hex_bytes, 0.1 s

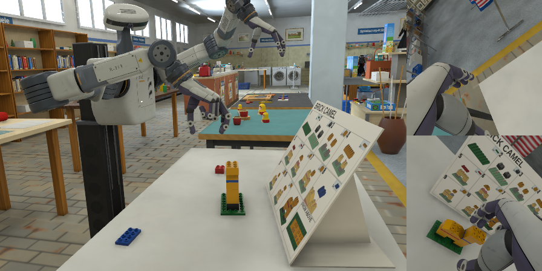R 4 172 860, 0 100 -1, 100 0 -8, 62, tips 15 8 124, 24 86 125, 6 86 125, -10 41 66, -21 39 58. L 234 -25 1258, 0 100 0, -97 0 25, 96, tips 15 12 123, 21 -106 124, 4 -106 125, -13 -107 122, -28 -104 102. Base. Camera 383, -1 22 98, 100 4 0

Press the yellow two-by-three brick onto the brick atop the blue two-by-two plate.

8497A77D28008008004607FF7F38007FE80D8017FD80F800800800800800800800800800800800800800000800800800800800800800800800800800800800800800800800800
